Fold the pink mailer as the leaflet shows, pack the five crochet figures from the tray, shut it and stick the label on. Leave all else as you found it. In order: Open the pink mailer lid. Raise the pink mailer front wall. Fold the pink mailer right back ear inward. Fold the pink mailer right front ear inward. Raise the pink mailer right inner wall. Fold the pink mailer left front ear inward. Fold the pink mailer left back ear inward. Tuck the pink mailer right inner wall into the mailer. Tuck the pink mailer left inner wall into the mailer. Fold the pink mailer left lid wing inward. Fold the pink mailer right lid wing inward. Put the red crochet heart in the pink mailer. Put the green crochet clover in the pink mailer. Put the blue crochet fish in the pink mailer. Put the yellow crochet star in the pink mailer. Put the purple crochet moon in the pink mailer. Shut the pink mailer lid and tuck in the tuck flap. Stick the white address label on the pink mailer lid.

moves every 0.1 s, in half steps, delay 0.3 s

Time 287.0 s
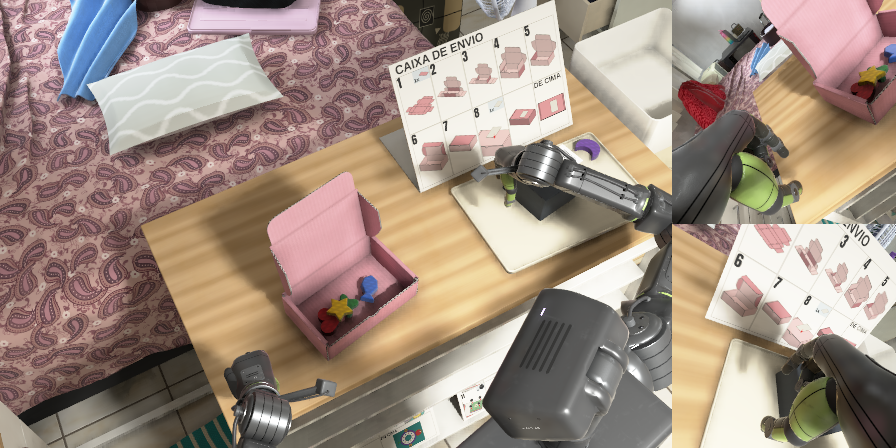C554 R573806493501600502490498600037t515511624i515582625m507544574r490541566l478539560e642782444 L453804383494599513535514407018t515476624i515430626m507457574r490460566l479460559e445787286

R586498569503530500500
R585498570503530500500
R586498569501530498500
R584496568501530498500
R582498568503530500500
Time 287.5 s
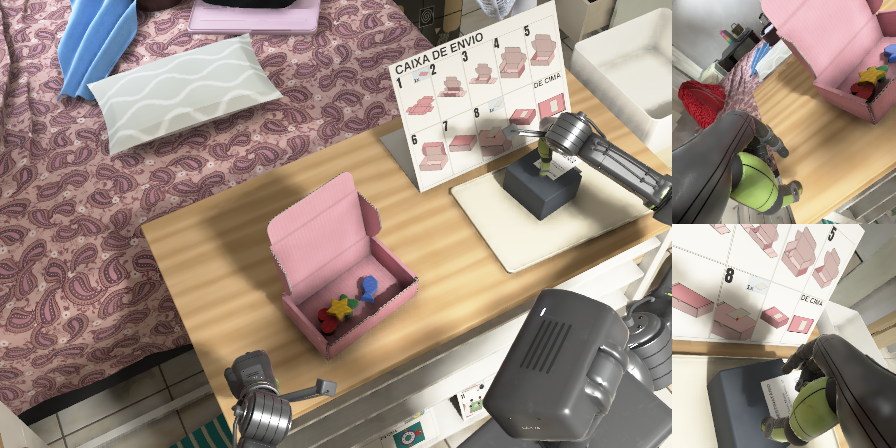C554 R595806512501600504518496598037t515511624i515582625m507544574r490541566l478539560e649778441 L454804383494599513535514407018t515476624i515430626m507457574r490460566l479460559e445787286

R582504568503528500500
R578518565503526500500
R572540561504524498500
R554544544502518497500
R527524521
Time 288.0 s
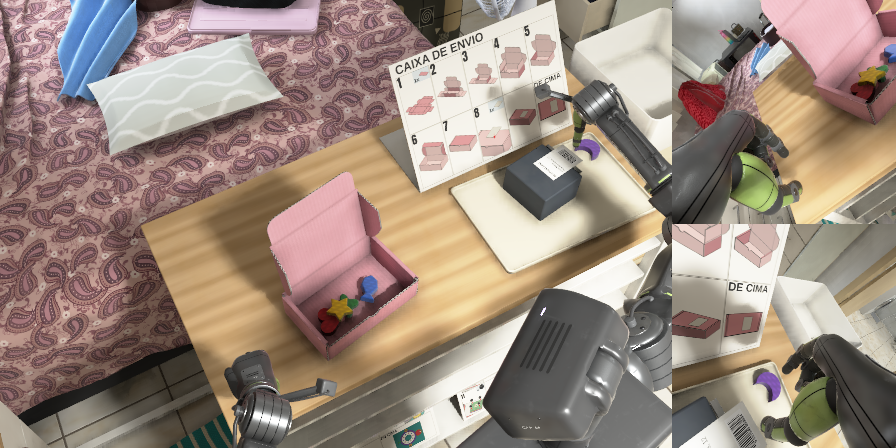C554 R618807532502600503544496590037t515511624i515582625m507544574r490541566l478539560e645779443 L454804383494599513535514407018t515476624i515430626m507457574r490460566l479460559e445787286

R505504504
hold
hold
hold
hold
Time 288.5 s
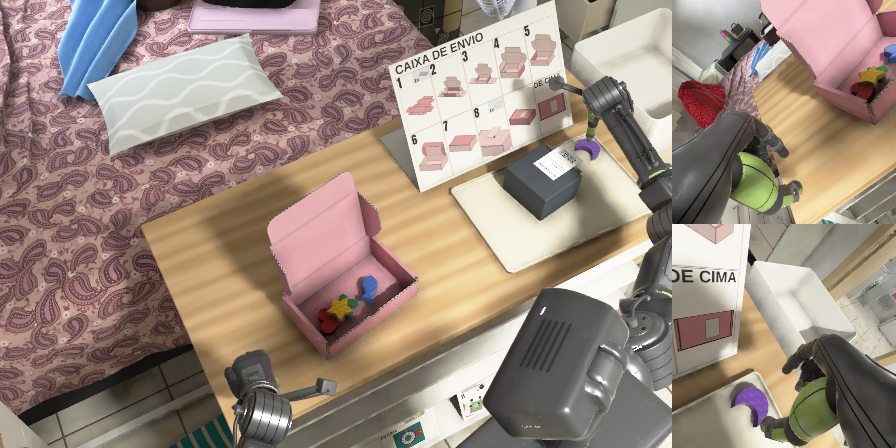C554 R628814540503600504553495585037t515511624i515582625m507544574r490541566l478539560e639781446 L454804383494599513535514407018t515476624i515430626m507457574r490460566l479460559e445787286

R497496498
R495496496
hold
hold
R500524500500494500500i500501500e508502493
R502550501500488500500e512506491
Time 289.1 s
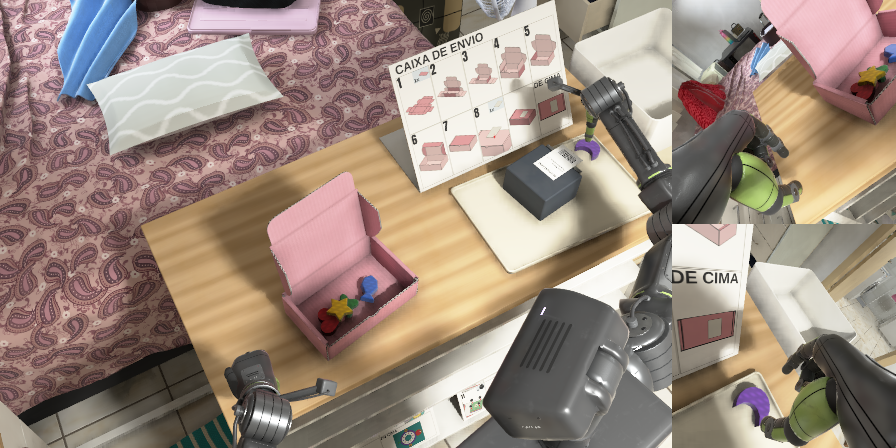C554 R627814540503600504553495585037t515511624i515582625m507544574r490541566l478539560e639781446 L454804383494599513535514407018t515476624i515430626m507457574r490460566l479460559e445787286

R502558501502490501500
R500554500
R501546498500498500500
R500536497
R500518497
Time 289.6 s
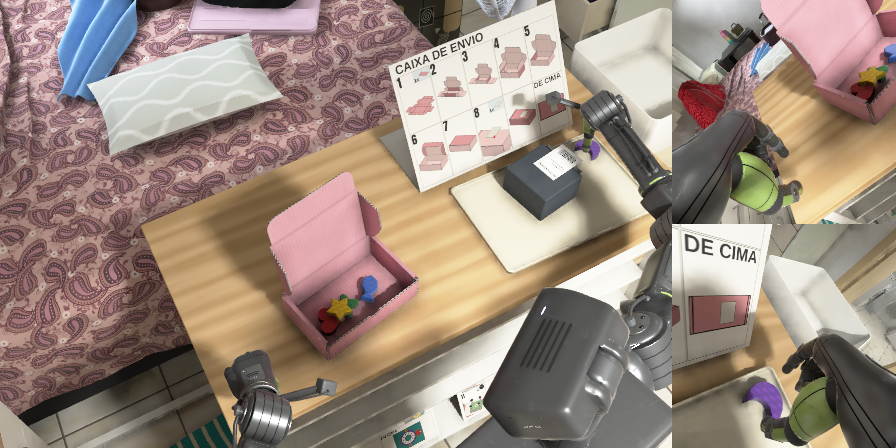C554 R627824540503600505548495588037t515511624i515582625m507544574r490541566l478539560e641783445 L454804383494599513535514407018t515476624i515430626m507457574r490460566l479460559e445787285

hold
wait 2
Rt500505500i500495500
R500502497i500495500
hold
Rt500504500i500495500
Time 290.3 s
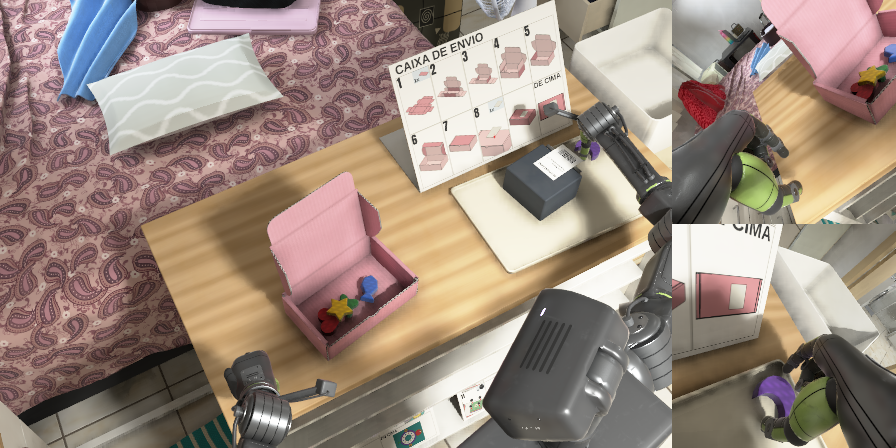C554 R627830540503600505547494588037t515511624i515583625m507544574r490541566l478539560e641785444 L453804383494599513535514407018t515476624i515430626m507457574r490460566l479460559e445787285

Ri500495500
Rt500504500
Rt500499500i500500501
Rt500505499i500495499r500500499l501500499
R501494498t500511498i501489498m500500497r500500497l501500497
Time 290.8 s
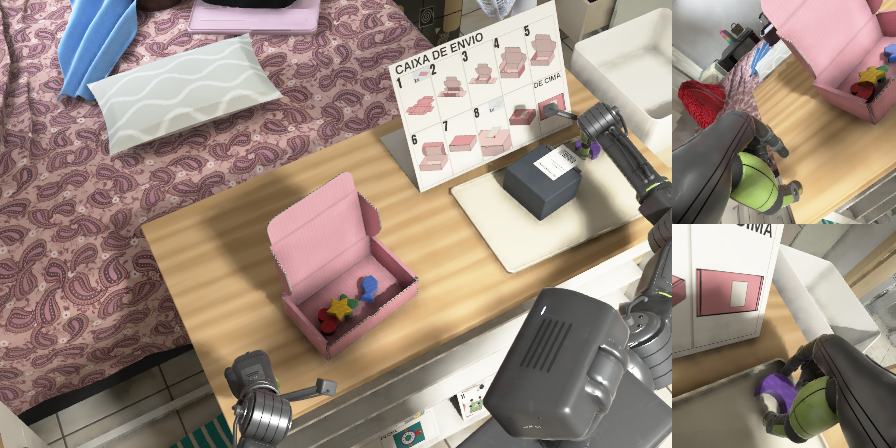C554 R627831540503600504547495588028t515517624i515575625m507544574r490541566l478539560e641785444 L454804383494599513535514407018t515476624i515430626m507457574r490460566l479460559e445787285

Rt501515498i502486497
Rt501514498m500500497r500500497l501500497
Rt501515497i501486497m500500497r500500497l501501497
Rm500500497
Rm500500497r500500497l500500498
R500472497t501514498m500500497r500501497l500500498
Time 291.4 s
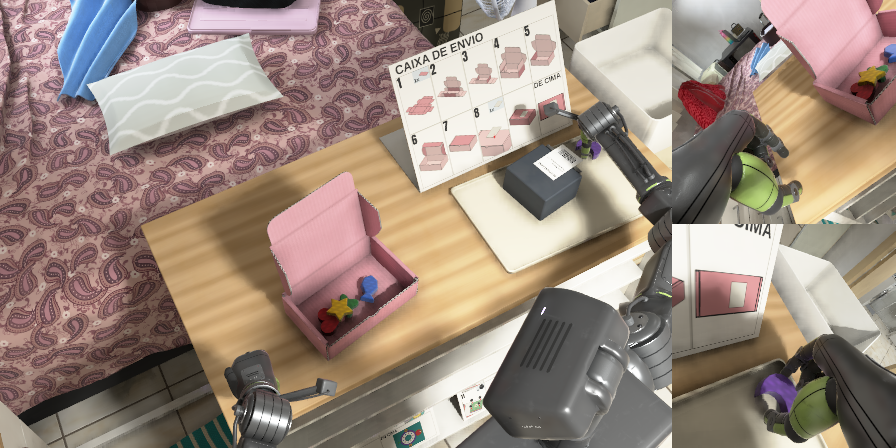C554 R627830540503600504547495588025t515519624i516574625m507544571r490540563l479539557e641785444 L454804383494599513535514407018t515476624i515430626m507457574r490460566l479460559e445787285

R498428499
R492398494502498501500m500500497r500501497l500501498
R482394484500494500500
R464416468500486500500
R439450448500476500500m500501498r500501499l500501499
